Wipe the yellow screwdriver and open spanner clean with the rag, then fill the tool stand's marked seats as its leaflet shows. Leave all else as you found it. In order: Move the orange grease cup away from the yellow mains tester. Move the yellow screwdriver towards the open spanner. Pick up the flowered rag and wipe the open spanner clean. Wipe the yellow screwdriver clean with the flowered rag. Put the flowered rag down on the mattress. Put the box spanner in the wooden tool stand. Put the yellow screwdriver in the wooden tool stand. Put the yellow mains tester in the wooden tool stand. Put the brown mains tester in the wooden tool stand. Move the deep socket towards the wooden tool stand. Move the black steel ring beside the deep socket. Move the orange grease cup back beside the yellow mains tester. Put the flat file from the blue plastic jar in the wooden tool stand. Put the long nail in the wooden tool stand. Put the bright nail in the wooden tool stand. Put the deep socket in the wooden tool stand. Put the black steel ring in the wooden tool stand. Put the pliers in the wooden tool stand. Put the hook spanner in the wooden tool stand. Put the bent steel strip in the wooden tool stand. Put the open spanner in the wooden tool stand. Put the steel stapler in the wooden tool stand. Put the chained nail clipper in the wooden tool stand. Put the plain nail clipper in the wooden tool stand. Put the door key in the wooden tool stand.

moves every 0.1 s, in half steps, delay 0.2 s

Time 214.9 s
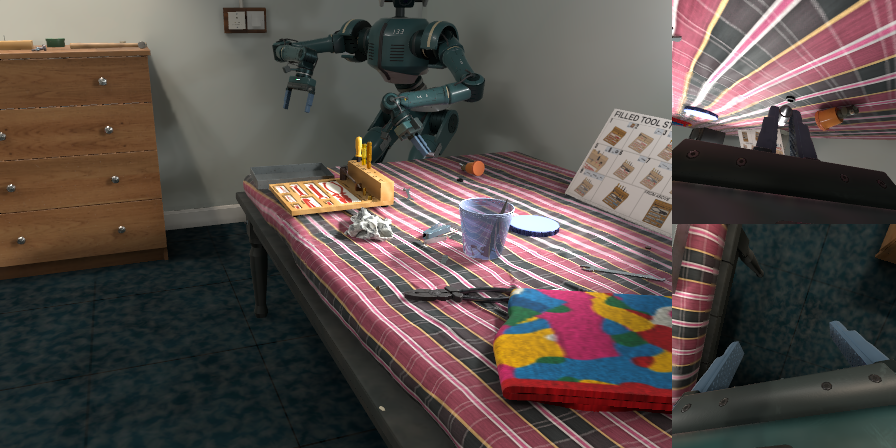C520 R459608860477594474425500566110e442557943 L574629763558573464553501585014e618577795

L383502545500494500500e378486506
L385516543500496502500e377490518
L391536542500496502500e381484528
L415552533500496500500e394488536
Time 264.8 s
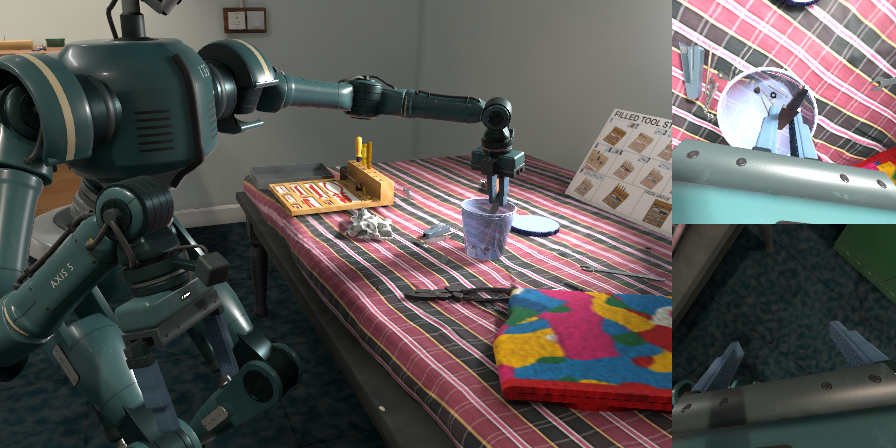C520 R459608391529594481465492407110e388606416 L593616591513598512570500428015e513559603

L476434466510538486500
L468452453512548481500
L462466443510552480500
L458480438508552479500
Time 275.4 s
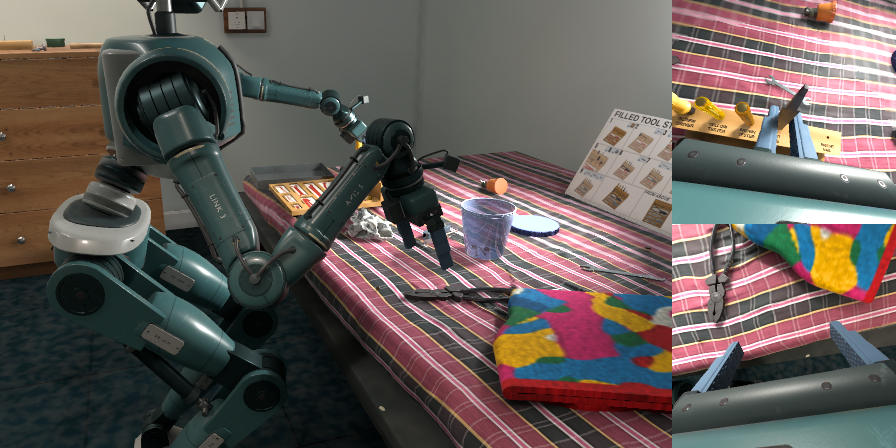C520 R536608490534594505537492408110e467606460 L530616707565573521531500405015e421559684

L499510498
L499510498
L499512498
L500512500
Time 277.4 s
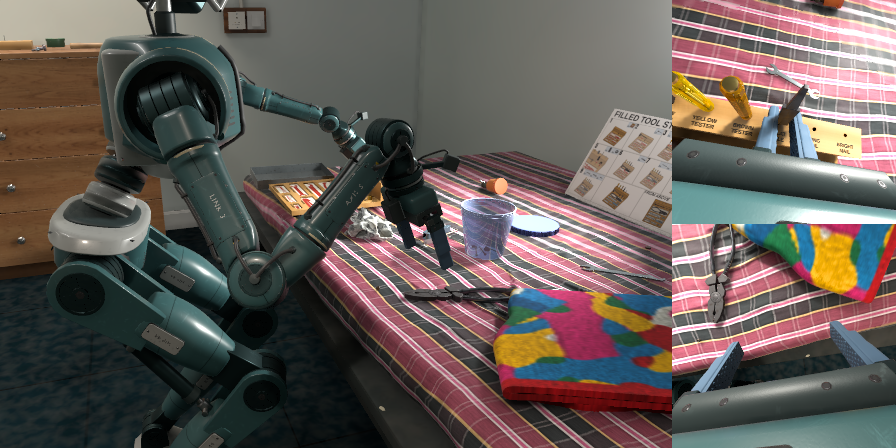C520 R536608490534594505537492408110e467606460 L530627707566572521531500405015e423563683

hold
hold
hold
L500500500500500500512
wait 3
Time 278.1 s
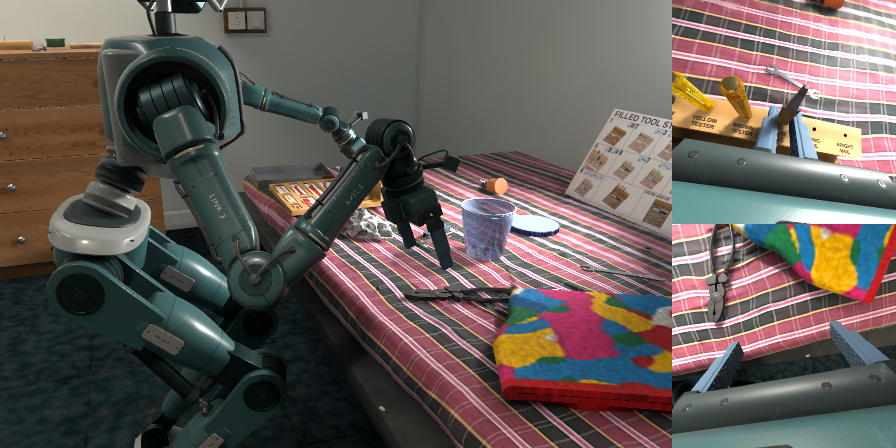C520 R536608490534594505537492408110e467606460 L530627707566572522531500405017e423563683

hold
hold
L487474494
L472448489499502503500
L465434477500508504500
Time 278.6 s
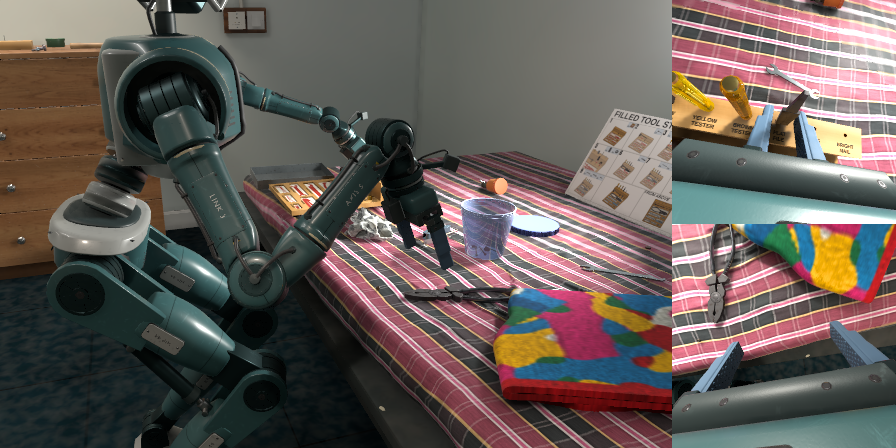C520 R536608490534594505537492408110e467606460 L530627707566572522531500405027e423563683

L467438461500518507504
L467456438498534515500
L467478419498548524503
L474488411499554526500
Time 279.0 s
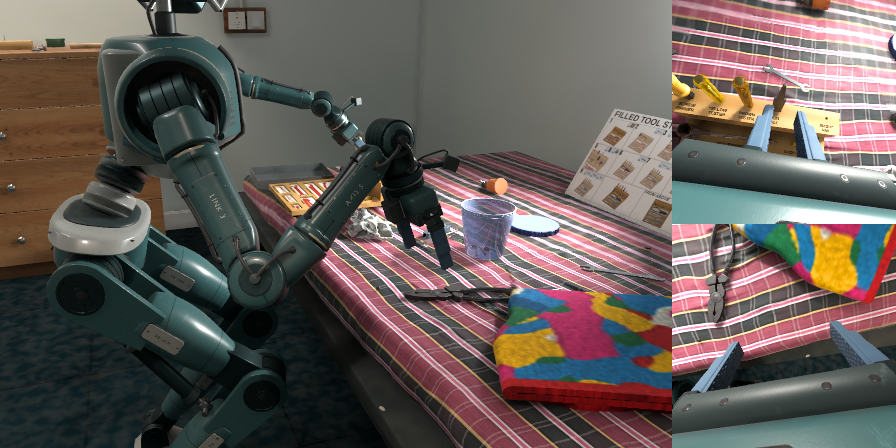C520 R536608490534594505537492408110e467606460 L522613700564575515522501402031e413554685

L480490409498554524500
L492494409503554524500
L504496414509554523505
L516500415512554523500
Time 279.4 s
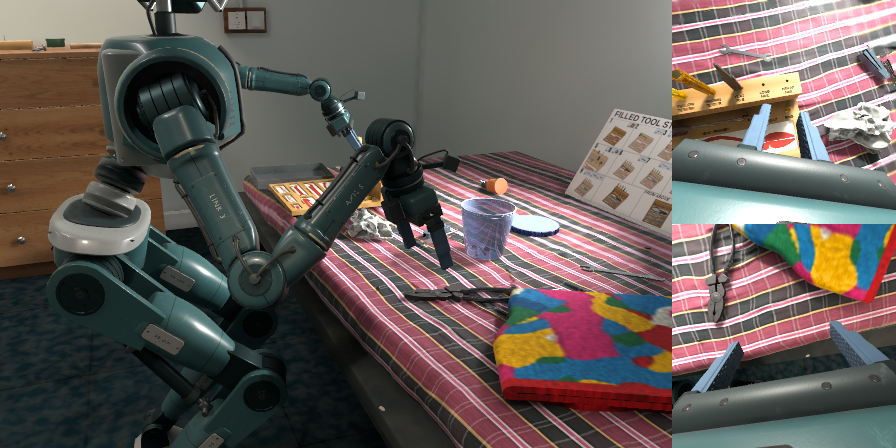C520 R536608490534594505537492408110e467606460 L517611683552585495488501401034e413553685

L524502415514554522503
L527504418515554521500e585522479
L528504420515552521503e593514472
L528502420515552521500
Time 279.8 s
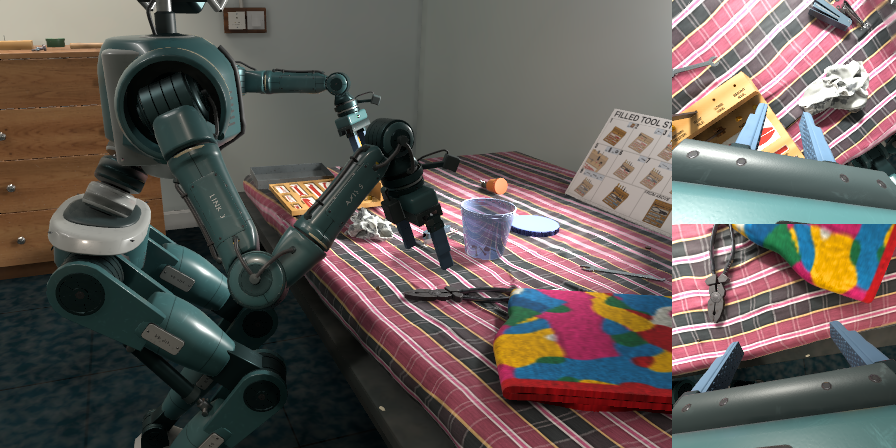C520 R536608490534594505537492408110e467606460 L520610665532593485448504415042e427559683

L529502421514552519500
L530502423518552515500
L531502425522552510505
L533500424523552507500
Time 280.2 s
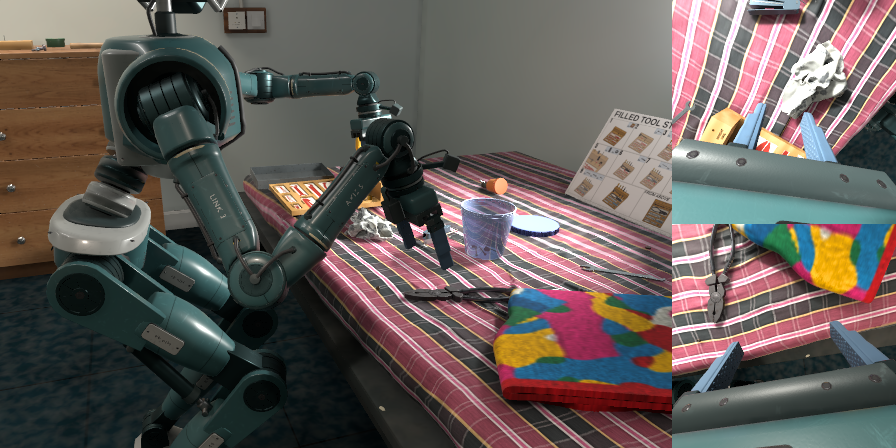C520 R536608490534594505537492408110e467606460 L527611645509599488415501447045e452562673

L534500425525552506503
L536504429525552503500
L537506433524554502503
L540514443524554502500
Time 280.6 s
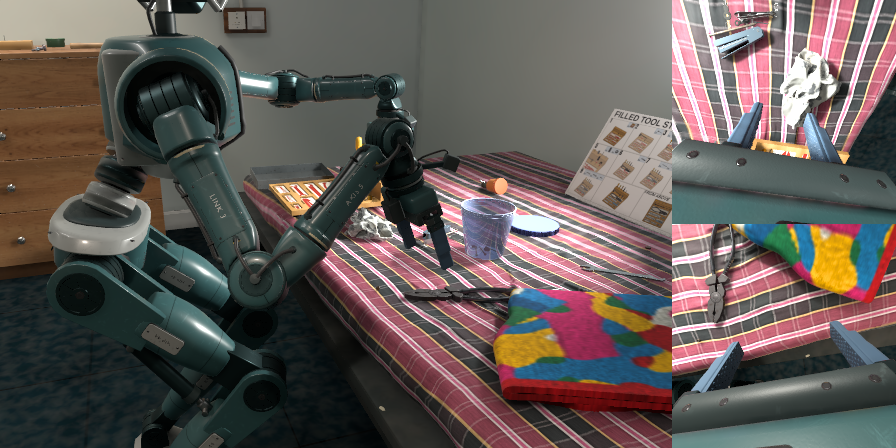C520 R536608490534594505537492408110e467606460 L534611629502600505401503485053e469562660

L545524454523552500503e545490440
L549538468523552495500
L553546479523552488500
L557558489521552485500
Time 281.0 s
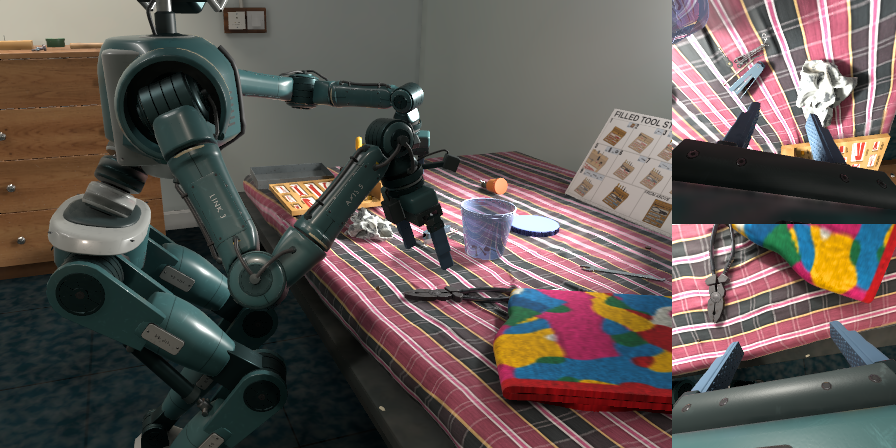C520 R536608490534594505537492408110e467606460 L542614618505598520402501521059e477560649

L559564497521552485505
L559568501521554485500
L554564500518550487500
L533540501511530491500
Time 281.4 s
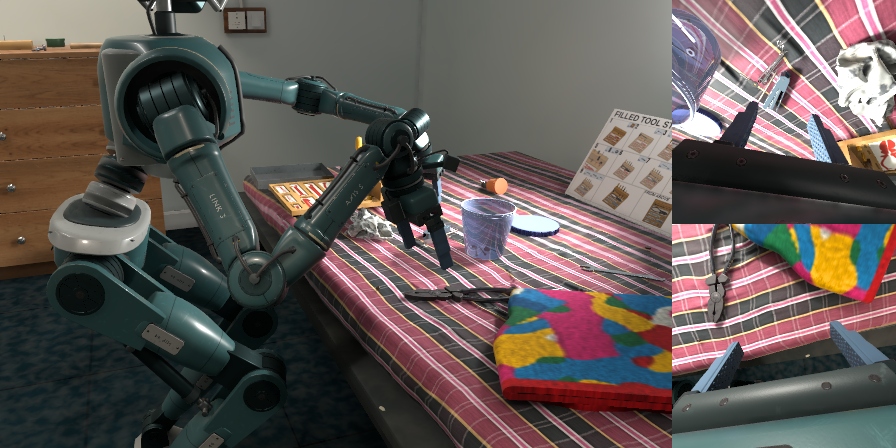C520 R536608490534594505537492408110e467606460 L555626615524592531418501558064e481564641

hold
hold
hold
L500502500500500500500
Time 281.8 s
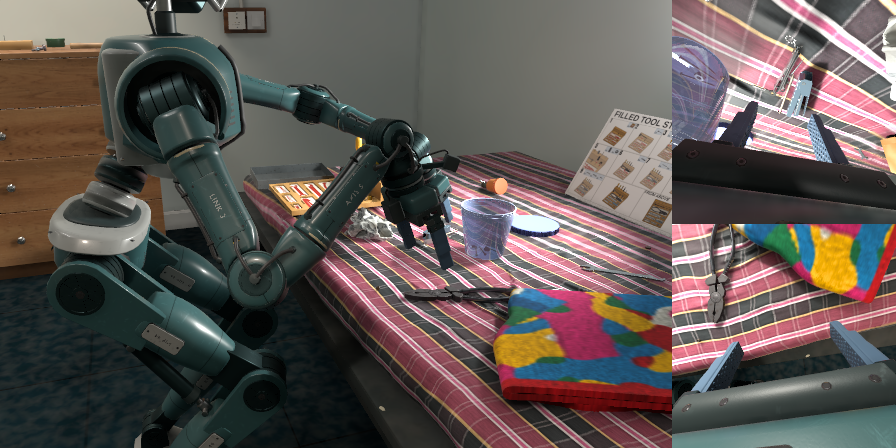C520 R536608490534594505537492408110e467606460 L562634615537587532435499576064e481567638

hold
L481492493498488501500
L448476476498464501500
L426464463498446501500
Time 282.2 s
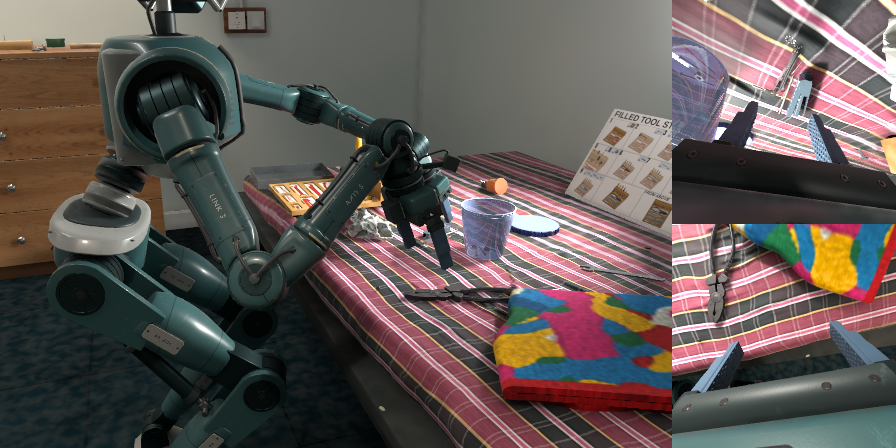C520 R536608490534594505537492408110e467606460 L562635615537587532435499576064e481567638

L418464458498442501500e506490491
L417464459497442502500
L416464462498442504500
L416468469498440504500
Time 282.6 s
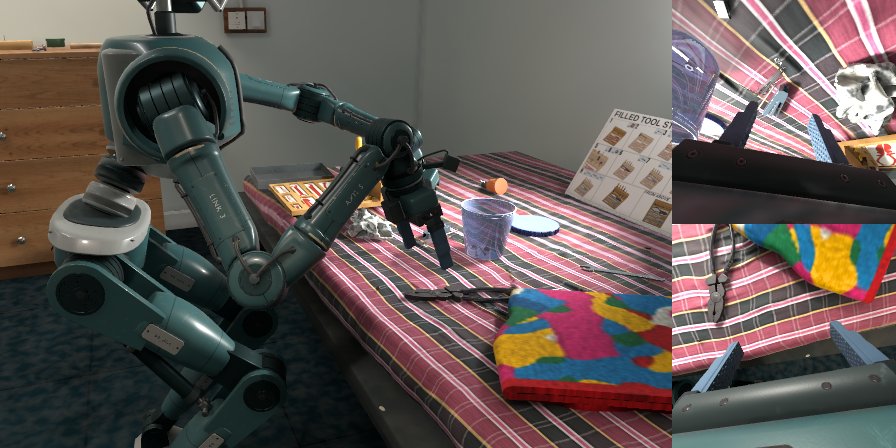C520 R536608490534594505537492408110e467606460 L546627607522588542411501545064e482566637

L416474481498440504500e503490501
L417480499497442502500e499468522
L417484518498442501500e494460536
L416492535498440501500e483462553
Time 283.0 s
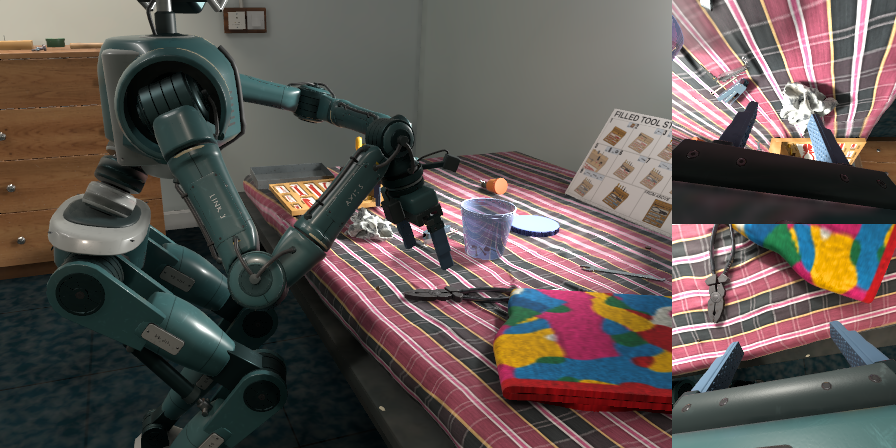C520 R536608490534594505537492408110e467606460 L528620602502589545400501502064e482563638

L418496545497440499500e475458562
L418498554496440500500e466454567
L419500556497440502500e456454571
L419502556497440502500e450470568
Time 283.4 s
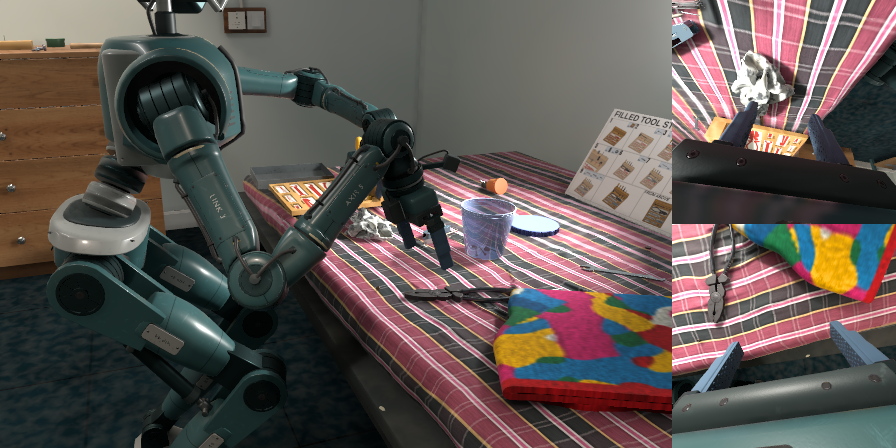C520 R536608490534594505537492408110e467606460 L512619608486590541406502465064e479557648

L419502556497440499500
L419500556497442499500
L421500555497442499500
L423500554497442499500
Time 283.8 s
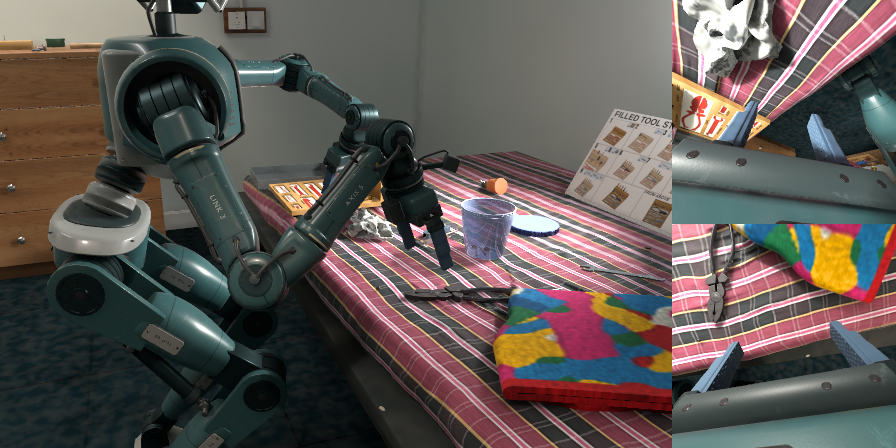C520 R536608490534594506537492408110e467606460 L495619621471591529431501428064e467550663

L423500554498442501500
L424500553500442500500
L426500555501442497500
L426500555501442497500
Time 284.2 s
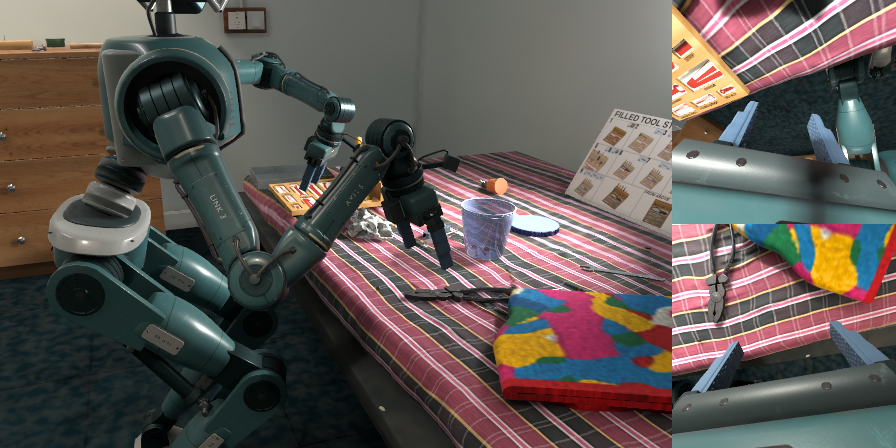C520 R536608490534594506537492408110e467606460 L477619633463592513469500405064e446551678

L426500555500444500500
L428500555502444499500
L428500555501444497500
L428500555501442497500
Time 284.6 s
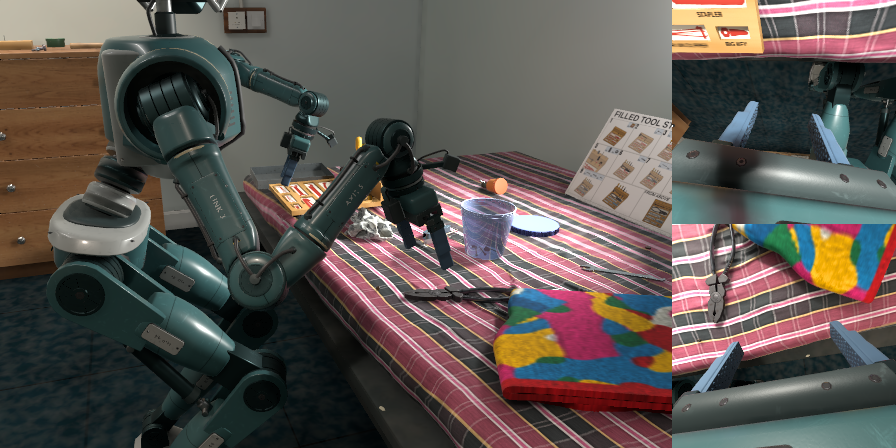C520 R536608490534594506537492408110e467606460 L459619646463593494518501402064e412548686

L428500555502442499500
L434500557502444499500
L442502559501444497500
L457504564501444497500e424494467
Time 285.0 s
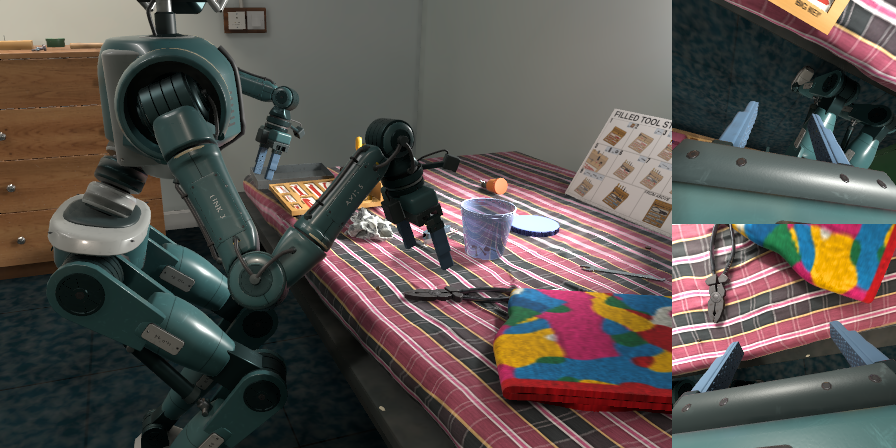C520 R536608490534594506537492408110e467606460 L443619658471594480559501419064e385544680

L473506570502444499500e449502475
L492510575502444499500e476502487
L510512578503442501500e500504500
L525514583504442500500e515506510
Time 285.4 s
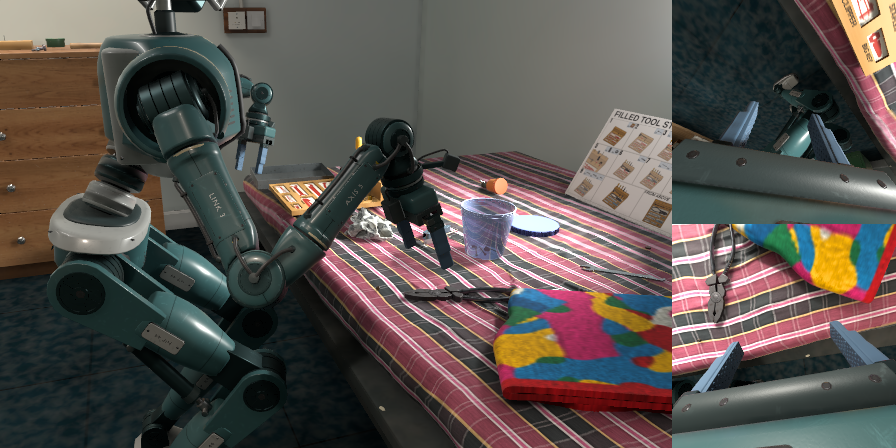C520 R536608490534594505537492408110e467605460 L435620670482594471585500447064e374544675

L534516587504444500500e528508516
L538516589504444500500
L538516589504444500500
L529512567503456498500
